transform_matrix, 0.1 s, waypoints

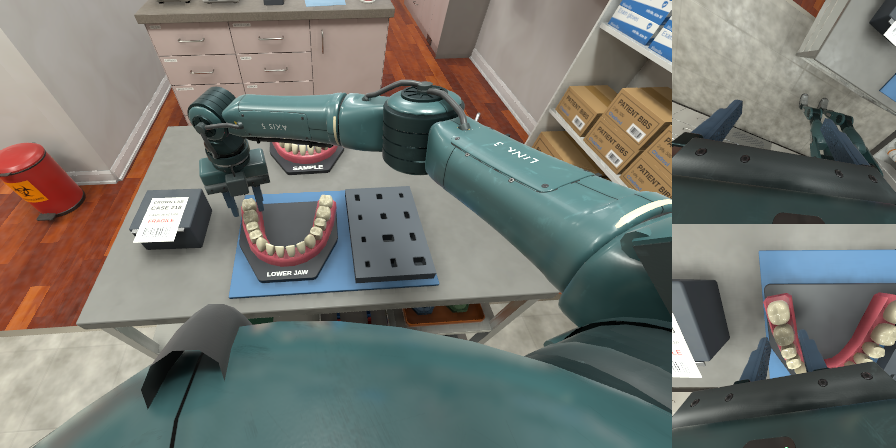R 546 6 945, -1 0 -100, -5 -100 0, 39. L 366 443 1153, 0 0 -100, 0 -100 0, 110. Base. Head -20 52. Camera 100 -25 1407, 58 -21 -79, -34 -94 0
right matrix: 0.999 -0.051 -0.005 0.546 -0.051 -0.999 0.003 0.006 -0.005 -0.003 -1.000 0.945; gripper: 0.039
left matrix: 1.000 0.001 0.001 0.366 0.001 -1.000 0.000 0.443 0.001 0.000 -1.000 1.153; gripper: 0.110
base: 0.000 0.000 0.000
head: -0.344 0.903

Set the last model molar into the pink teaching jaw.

right matrix: 0.999 -0.045 -0.005 0.527 -0.045 -0.999 0.003 -0.032 -0.005 -0.003 -1.000 1.017
left matrix: 1.000 0.002 0.001 0.366 0.002 -1.000 0.000 0.443 0.001 0.000 -1.000 1.153
base: 0.000 -0.001 -0.001
head: -0.332 0.901
